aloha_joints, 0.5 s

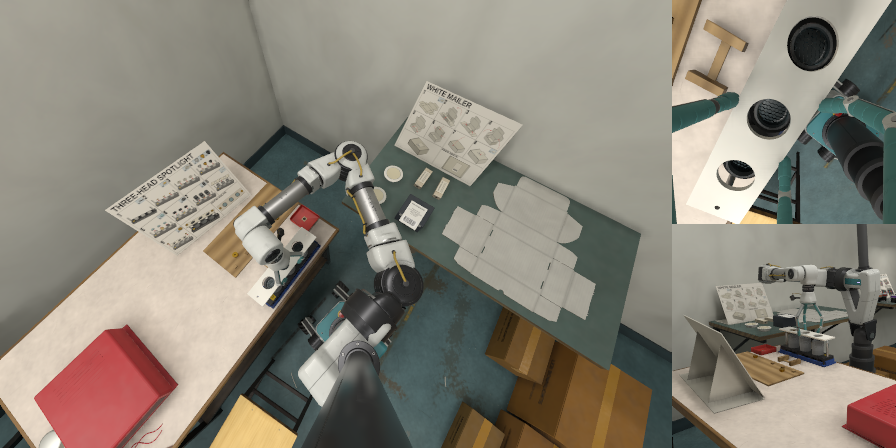R joints 103 31 -88 121 -84 92 80, 372 -20 133, 0 0 -100, -98 -18 0, 88, tips 0 -59 199, 40 24 199, -39 24 199. Torso joints 249. Base. Camera 132 -45 986, 25 -25 -93, -70 -71 0
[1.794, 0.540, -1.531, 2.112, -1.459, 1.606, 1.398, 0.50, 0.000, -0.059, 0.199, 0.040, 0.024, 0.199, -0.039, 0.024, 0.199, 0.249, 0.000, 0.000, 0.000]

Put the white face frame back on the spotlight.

[1.777, 0.544, -1.543, 2.124, -1.483, 1.595, 1.405, 0.42, 0.000, -0.036, 0.198, 0.034, 0.008, 0.197, -0.032, 0.007, 0.197, 0.249, 0.000, 0.000, 0.000]
